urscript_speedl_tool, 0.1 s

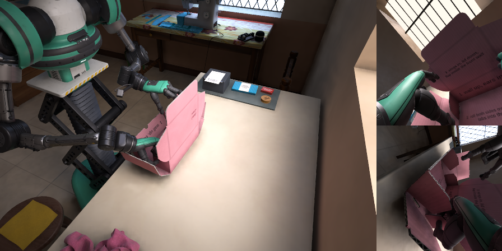R -100 663 545, 55 77 -32, 51 0 86, 0, tips 18 37 105, 19 51 107, 6 46 62, -10 43 56, -22 42 51. L -63 557 742, 56 82 -16, -78 58 24, 96, tips 18 11 123, 24 -107 124, 6 -107 125, -10 -40 67, -21 -39 60. Base. Camera 697, 0 66 75, 100 0 0

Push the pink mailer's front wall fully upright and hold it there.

speedl(in_tool([0.000, 0.000, 0.000, 0.00, 0.00, 0.00]), a=5) # right
rq_move(254) # right
set_thumb([0.000, 0.000, 0.000]) # right
set_index([0.000, 0.000, 0.000]) # right
set_middle([0.000, 0.000, 0.000]) # right
set_ring([0.000, 0.000, 0.000]) # right
set_little([0.000, 0.000, 0.000]) # right
speedl(in_tool([0.000, 0.000, 0.000, 0.00, 0.00, 0.00]), a=5) # left
rq_move(67) # left
set_thumb([0.173, -0.312, -0.164]) # left
set_index([0.012, -0.105, -0.075]) # left
set_middle([-0.010, -0.134, -0.060]) # left
set_ring([-0.030, -0.200, 0.290]) # left
set_little([-0.030, -0.060, 0.250]) # left
set_base([0.000, 0.000, 0.00])
